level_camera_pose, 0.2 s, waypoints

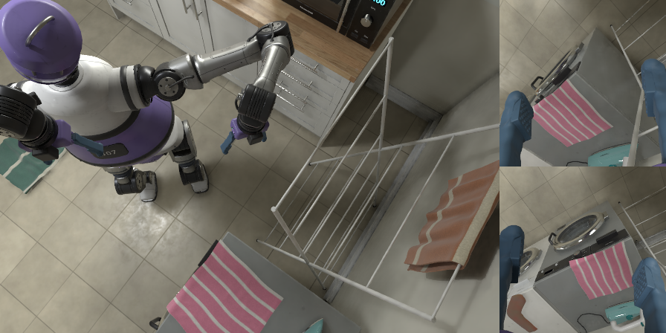R -403 708 242, 0 100 0, 99 0 17, 100. L -22 863 326, -16 99 -6, 91 17 38, 100. Camera 2104, -1 96 28, 100 1 0
R399677310500600500599500517100 L494716331484599494591517538100

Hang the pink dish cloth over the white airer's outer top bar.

L494730324486599498594514531100
